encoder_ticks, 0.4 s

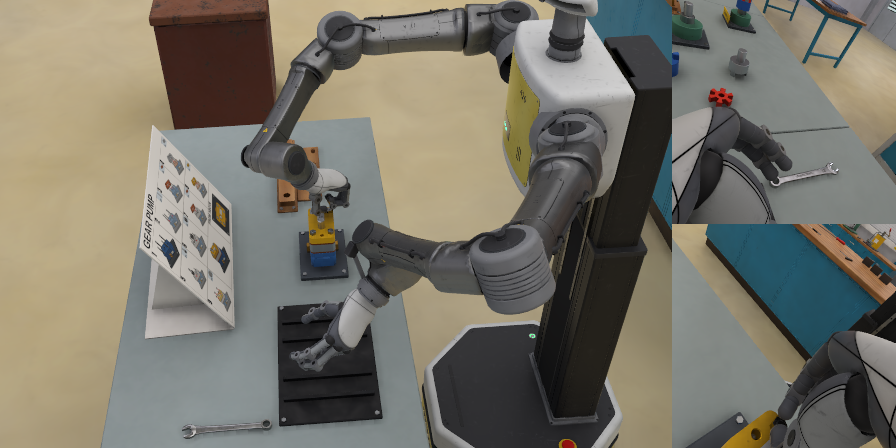R joints 90 23 -101 67 -60 99 30, 529 -31 114, 1 -5 -100, -90 -44 2, 0, tips 18 39 122, 19 63 124, 7 47 78, -11 44 69. L joints 80 82 -99 126 -154 72 8, 597 383 157, 76 -27 -59, -18 -96 21, 68, tips 12 -9 134, 26 -93 135, 7 -93 135, -11 -44 71. Torso joints 772. Base. Camera 555 1336 1279, -2 -75 -66, -100 6 -3
3072,2307,899,2808,1371,3176,2394,0,18,39,122,19,63,124,7,47,78,-11,44,69,2955,2980,916,3485,291,2868,2139,68,12,-9,134,26,-93,135,7,-93,135,-11,-44,71,772,0,0,2048

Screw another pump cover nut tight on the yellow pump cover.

3008,2454,932,2896,1550,2920,2852,0,18,45,121,19,57,121,7,47,74,-11,45,66,2965,2990,919,3489,304,2866,2129,68,11,-8,134,26,-93,135,7,-93,135,-11,-43,71,764,0,0,2048
